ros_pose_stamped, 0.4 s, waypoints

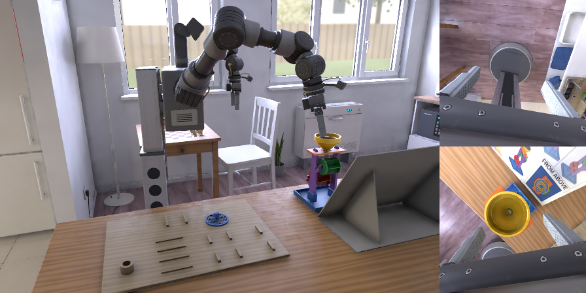R 499 -587 1110, 22 -10 -97, -37 -93 2, 104. L 314 46 1087, 0 0 -100, 0 -100 0, 110. Base. Camera 28 -1570 1384, 12 95 -30, 99 -13 -2
right_pose: {position: {x: 0.4991, y: -0.5874, z: 1.1105}, orientation: {x: 0.975, y: -0.186, z: 0.120, w: 0.031}}
right_gripper: {position: 0.1039}
left_pose: {position: {x: 0.3139, y: 0.0457, z: 1.0869}, orientation: {x: 1.000, y: 0.001, z: -0.001, w: 0.000}}
left_gripper: {position: 0.1100}
base: {forward: 0.0000, left: 0.0000, turn_left: 0.000}

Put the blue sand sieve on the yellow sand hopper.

right_pose: {position: {x: 0.3981, y: -0.6104, z: 1.1117}, orientation: {x: 0.966, y: -0.241, z: 0.093, w: 0.015}}
right_gripper: {position: 0.0639}
left_pose: {position: {x: 0.3132, y: 0.0455, z: 1.0877}, orientation: {x: 1.000, y: 0.001, z: 0.000, w: 0.000}}
base: {forward: -0.0005, left: 0.0002, turn_left: -0.001}
